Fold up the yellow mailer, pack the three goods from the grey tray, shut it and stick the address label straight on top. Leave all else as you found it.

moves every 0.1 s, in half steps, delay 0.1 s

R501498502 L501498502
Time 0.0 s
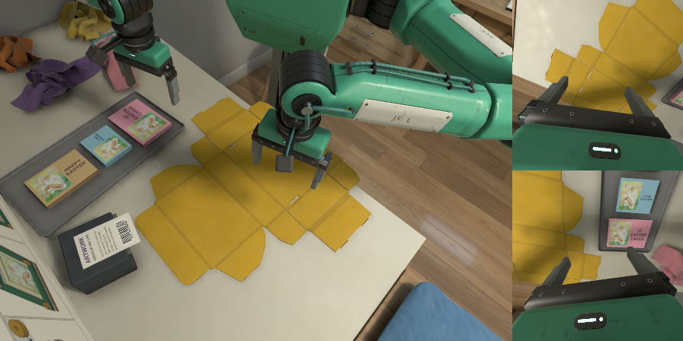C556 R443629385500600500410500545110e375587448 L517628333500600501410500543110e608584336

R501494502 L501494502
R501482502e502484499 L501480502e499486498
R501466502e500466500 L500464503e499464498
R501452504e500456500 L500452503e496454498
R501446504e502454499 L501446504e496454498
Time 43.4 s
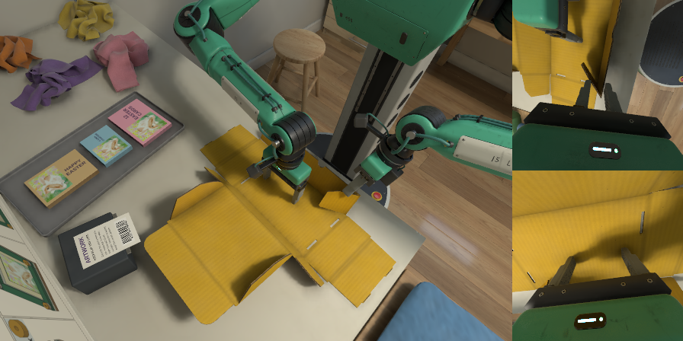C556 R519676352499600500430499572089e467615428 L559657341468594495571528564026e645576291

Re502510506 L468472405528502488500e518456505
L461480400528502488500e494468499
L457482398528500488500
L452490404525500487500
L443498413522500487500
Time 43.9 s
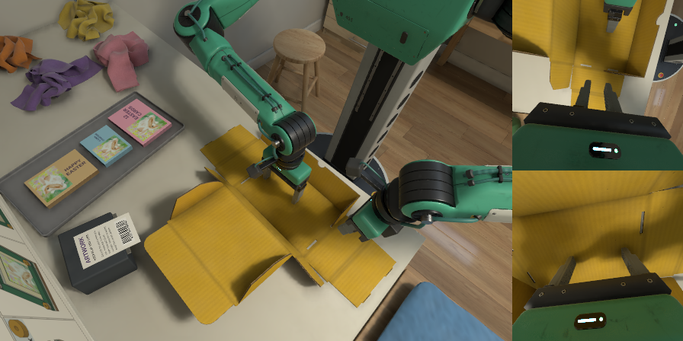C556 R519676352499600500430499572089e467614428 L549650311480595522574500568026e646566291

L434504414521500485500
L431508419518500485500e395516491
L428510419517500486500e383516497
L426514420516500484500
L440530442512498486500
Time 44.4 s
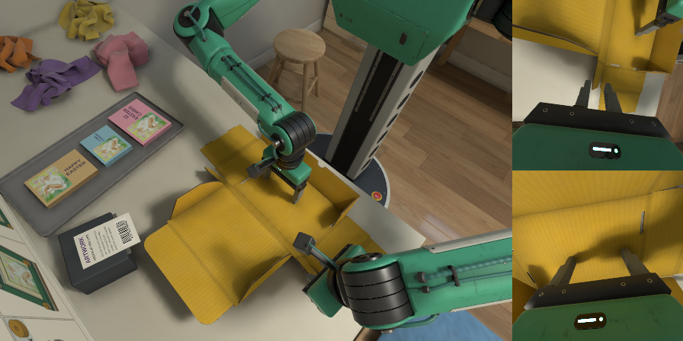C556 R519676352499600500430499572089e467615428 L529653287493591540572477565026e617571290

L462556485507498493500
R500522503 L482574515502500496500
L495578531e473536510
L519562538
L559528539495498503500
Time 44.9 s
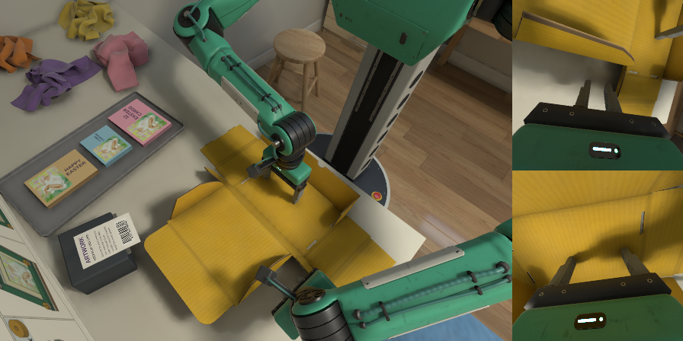C556 R519676352499600500430499572089e467614428 L526670290497590543571471564026e607581292

L577506536491498509500
L573504537488500511500e585480489
L554514545486502515500
L539520556481502518500
L513510564477502523500
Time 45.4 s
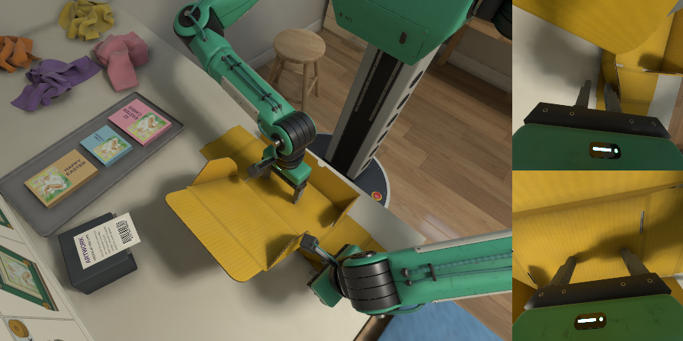C556 R519676352499600500430499572089e467615428 L541671302485593532573489567026e631576290

L491498567476500525500
L482496557479500522500
L484498540481502521500e507494500
L483498532484502519500e502494499
L479498529490500514500
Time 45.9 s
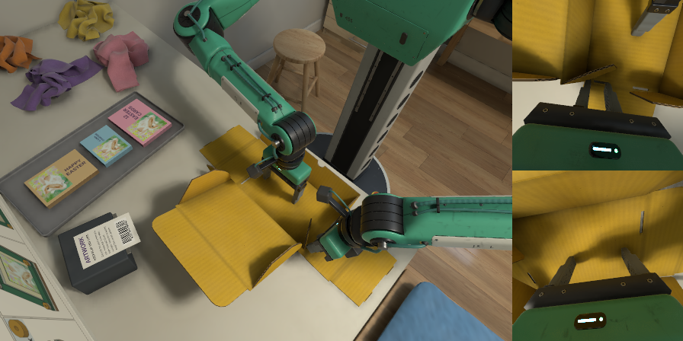C556 R519676352499600500430499572089e467615428 L538671315465593514573518566026e635574290

L473498524494500509500
L469500519
L469500512
L470500506
L475500503
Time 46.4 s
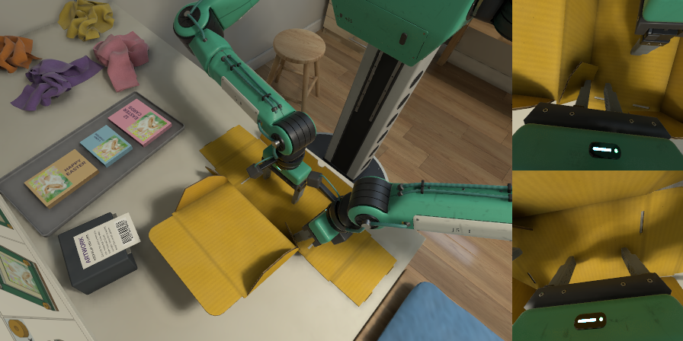C556 R519676352499600500430499572089e467615428 L530671320462592511572522566026e629576290

hold
hold
hold
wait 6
L518450495
L537404491500498500500e559446500
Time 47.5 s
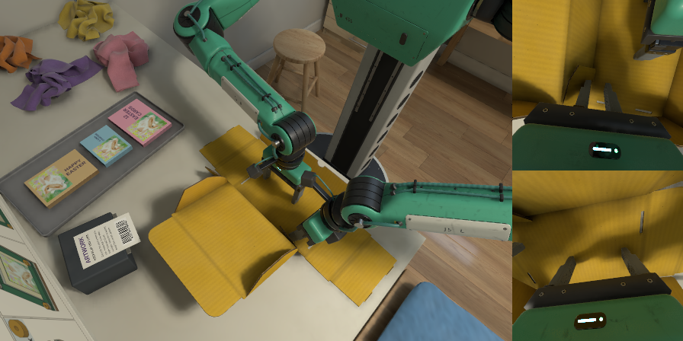C556 R519676352499600500430499571089e467615428 L530667319462592511572522566026e630574290

L544404496506480491500
R500514503 L536426506511460480500
R498472504 L524454513516448474500
R498422504 L514474520518440473500
R501388504e480448489 L510486527516436471500e461484500
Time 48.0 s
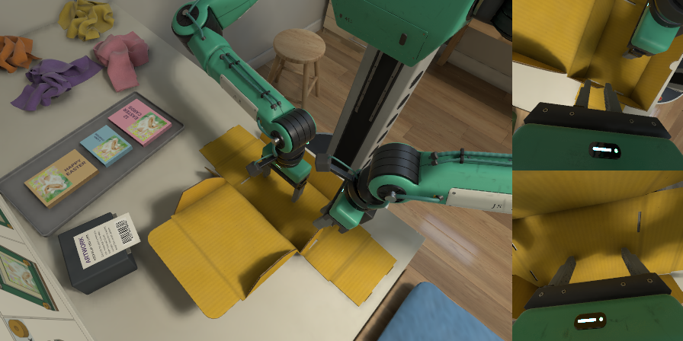C556 R518671352500600500430500571089e466614428 L538650320472596509549506587026e637565290

R501384512497494500500 L507490531515434472500e454486498
R497406537497472500500 L499498533510432476500e446492499
R492436562496448498500 L491508536507432478500e437498501
R490466573493438497500 L482516540503432483500e431500502
R490484580492434499500 L477524543498430484500
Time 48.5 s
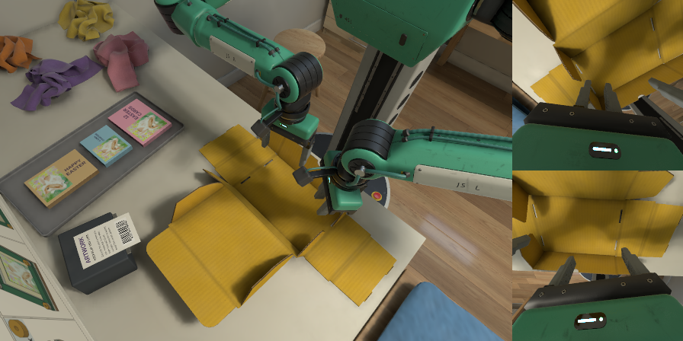C556 R518647361501600496414503550089e458601431 L537650328489599507486491599026e624562290

R494494578493434497500 L473528546497430485500
R495496572493432497500 L473538546495432486500
R497500566492432499500 L480570534496450491500
R499504562491434501500 L488594521497470495500e448556512
R503506557491434501500 L497566510e471536508
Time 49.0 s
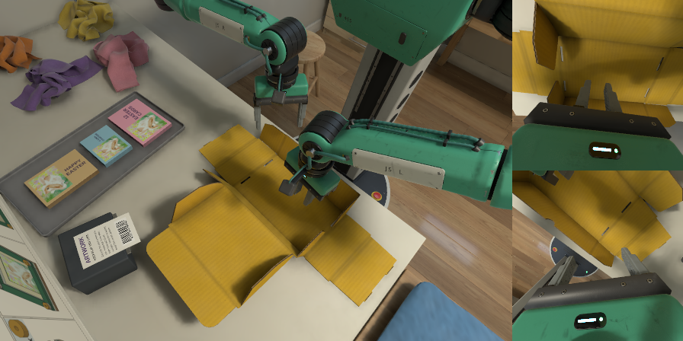C556 R516646380507599491401506488089e448598450 L531664338500600501435500576026e603568292

R507506551490434502500 Le488508504
R507508549490434502500
R507508544490438502500e490488544 L503498500500500500500
R504504527494462502500
R502502510 L501500502
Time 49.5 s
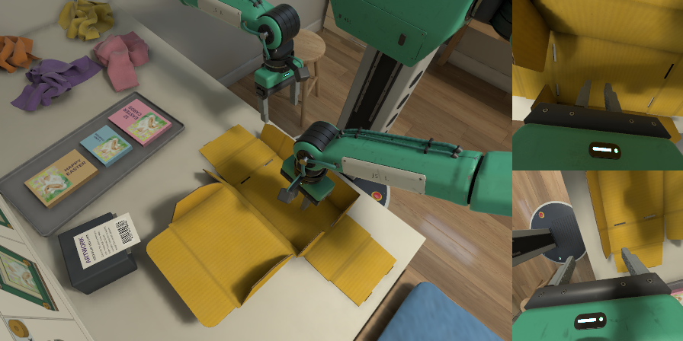C556 R517648393511598487425500434089e444596464 L531669339500600500433500574026e599572293

hold
hold
R503500500500500500500
hold
R501498502 L503498500
hold
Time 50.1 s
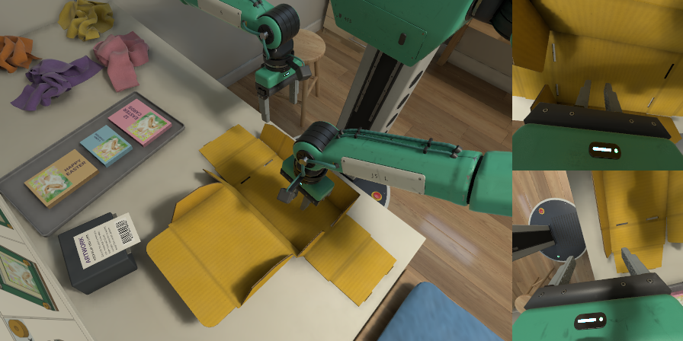C556 R517648393512598487426500432089e444595465 L531669339500600500433500574026e599572293

hold
L501498502
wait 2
R525516512504498495472 L501506502498496501540
R548532520508498490500 L500514500498494501540
R547540521505498494500 L500518500500496500540
R536544516500498500500 L501520502500498500540
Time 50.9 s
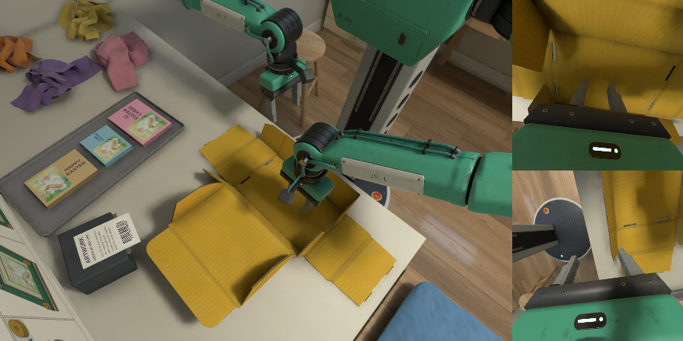C556 R523653396516598491427505432062e446601462 L531671339500600499431500572060e599574293

R521544509495498506500 L502520503
R511544505490500510500 L501518502
R504546502488500511500 L501516502
R503546500488500514500 L501514502
R503544500486500515500 L501514502
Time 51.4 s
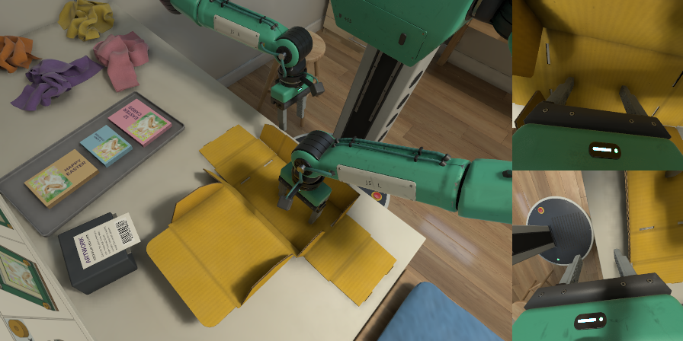C556 R527666398508598484428495431061e450609462 L531676339500600499430500572089e598577294

R494540499486500515500 L501518502500500500500
R459520487479502519500
R430496474476502525500e485478528
R441484468484500516500
R465484464
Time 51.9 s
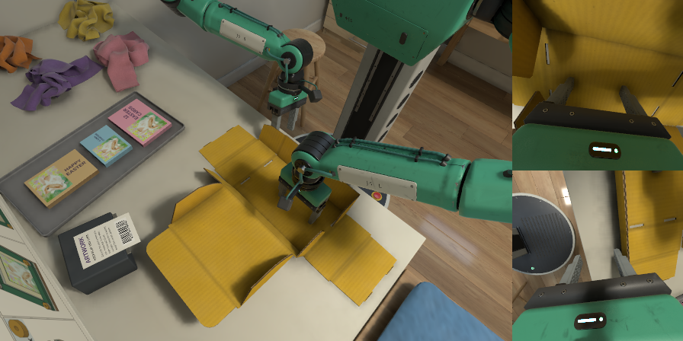C556 R520672395492595468430472434061e450611466 L531676339500600500430500572089e598577294

R484486457 L503518500
R494484453
R505486452
R515490455
R522494462
